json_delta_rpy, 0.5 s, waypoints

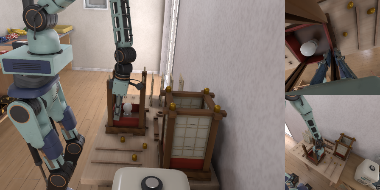R 365 -106 92, -12 3 -99, -3 -100 -2, 14. Base. Camera 473 -1001 601, 0 91 -41, 100 2 4

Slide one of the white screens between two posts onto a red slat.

{"arm": {"position": {"x": 4.2, "y": 13.9, "z": 185.4}, "rotation": {"roll": 0.0, "pitch": -0.4, "yaw": 3.5}}, "base": {"forward": -0.1, "left": 0.0, "turn_left": 0.0}}
